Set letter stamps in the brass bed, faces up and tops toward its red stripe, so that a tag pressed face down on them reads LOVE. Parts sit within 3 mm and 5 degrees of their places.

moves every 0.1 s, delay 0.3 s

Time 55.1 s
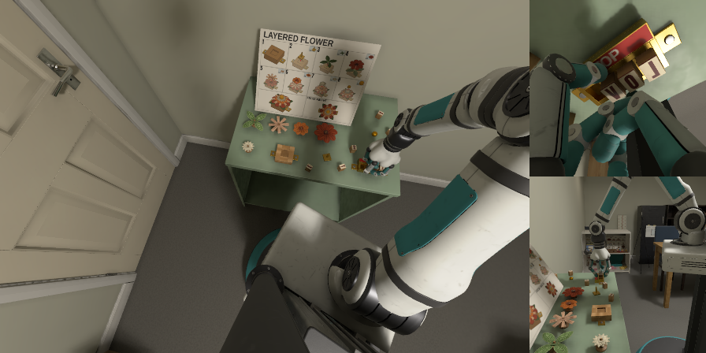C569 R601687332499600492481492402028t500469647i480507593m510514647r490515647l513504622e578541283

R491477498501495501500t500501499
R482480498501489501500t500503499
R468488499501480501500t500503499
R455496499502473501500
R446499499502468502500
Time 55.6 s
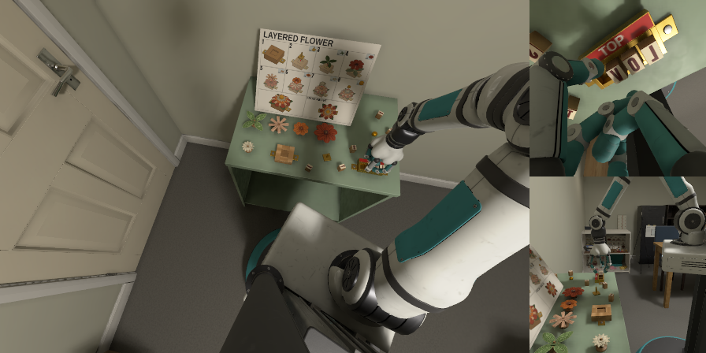C569 R598680332498600493487493401032t500465647i480507593m511515647r489515647l513504622e575538279

R442499498502465502500
R440499498503464502500
R440500498503464502500
R445502499502466501500
R451505499502470501500
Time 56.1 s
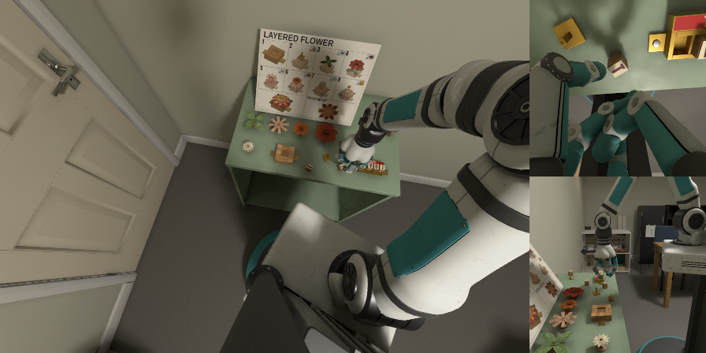C569 R572678332500600496541496409030t500467647i480507593m511515647r489515647l513504622e564534274

R464510499502478501500
R477513499501486501500
R489509499500493501500
hold
hold
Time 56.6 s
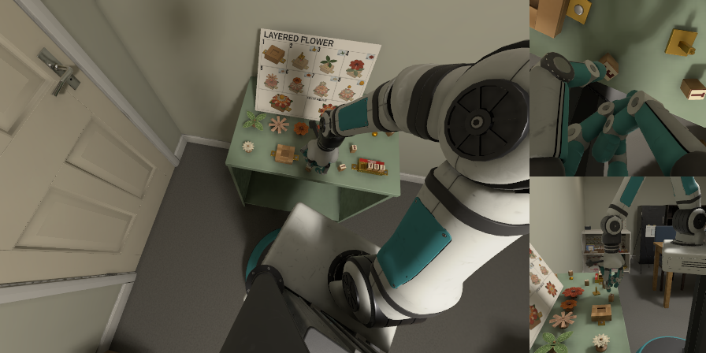C569 R547681332501600499582499442030t500467647i480507593m511515647r489515647l513504622e554534275

hold
R502503500501500501500
R504507501
R503511500
R501513500
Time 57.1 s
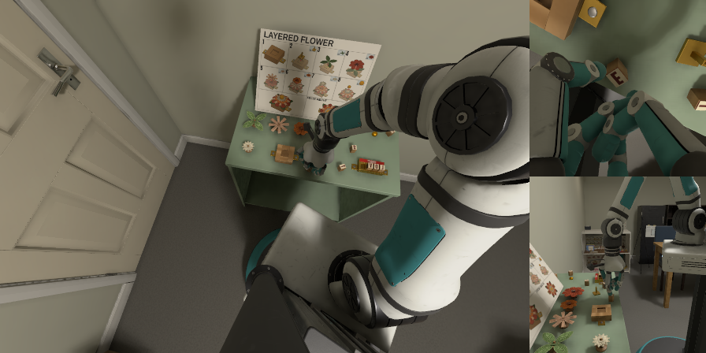C569 R545683332500600499584499445030t500467647i480507593m511515647r489515647l513504622e552535277

R500510499
R501505499
R501501499
hold
hold
